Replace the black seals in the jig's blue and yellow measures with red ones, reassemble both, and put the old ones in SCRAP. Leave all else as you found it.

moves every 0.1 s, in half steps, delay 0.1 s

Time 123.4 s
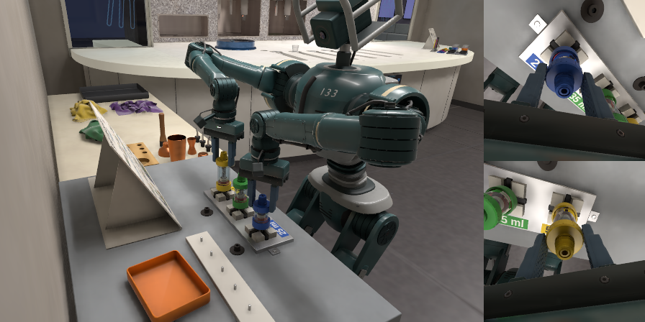C524 R492607486500600500423500564045e468541556 L519615438500600500416500554045e560545377

R500500500500618500500 L498500501500618500500e500504497
R500500500500618500500 L500500500500618500500
R502500499500618500500e506480498 L500500500501618502500
R502500499500618500500 L500500500501618502500
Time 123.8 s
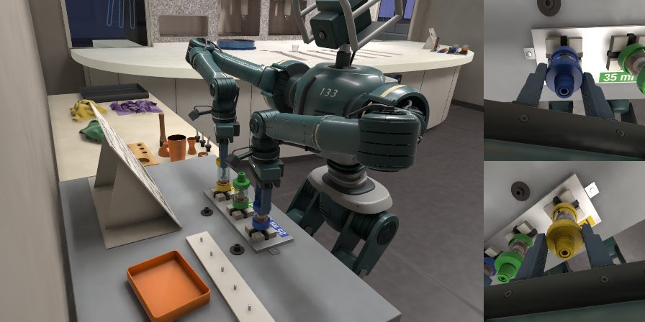C524 R492607487500600500499500600045e469537556 L519615438500600500487500599045e560547377

R500500497498618501500 L500500500500618500500
R500500497498618501500e506480495 L500500500500618500500e500504500
R500500497498618501500 L500500500502618499500
R499502496498618501500 L500500500502618499500
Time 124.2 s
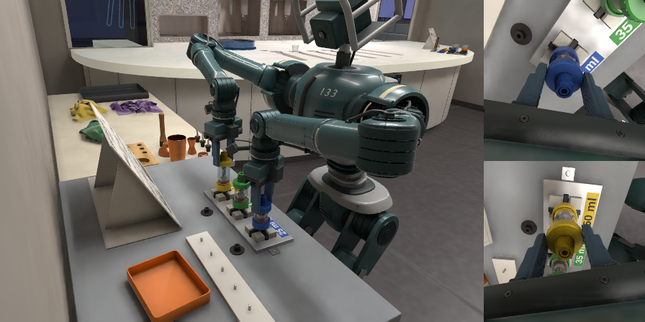C524 R492607487500600500576500565045e470533556 L519615438500600500567500574045e560549376

R499502496498618501500e510478493 L499500498500618500500e502504499
R498502494498618501500 L499500498500618500500
R496502495498618501500 L499500498500618500500
R496502495500618503500e510476493 L499500498502618499500
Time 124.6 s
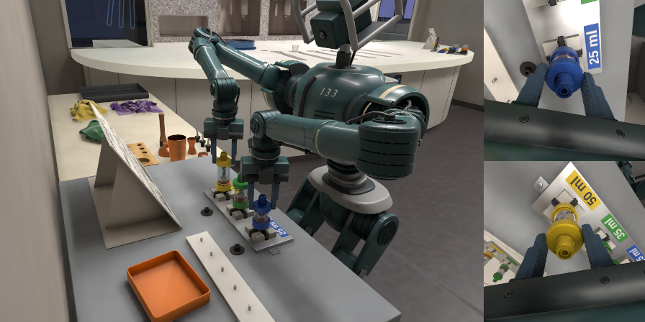C524 R493607487501600500599499484045e472529555 L519615438500600500600500496045e560550376

R496502495500620503500 L499500498500620500500
R495502496500618503500e513472490 L499500498500618500500e500502500
R495502496500616503500 L497500500500616500500
R493502498500618503500 L497500500500618500500
